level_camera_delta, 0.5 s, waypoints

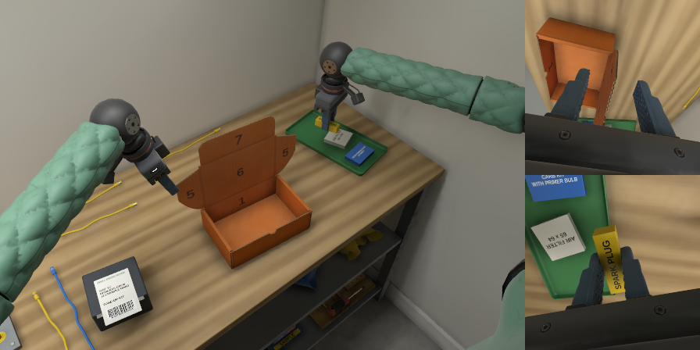R 196 782 967, 1 100 1, -57 1 -82, 20. L -207 694 653, 29 94 18, -55 0 84, 50. Base. Camera 920, 1 72 70, 100 -1 0

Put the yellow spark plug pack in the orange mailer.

R492500354500520501496 L501499499 B500500500
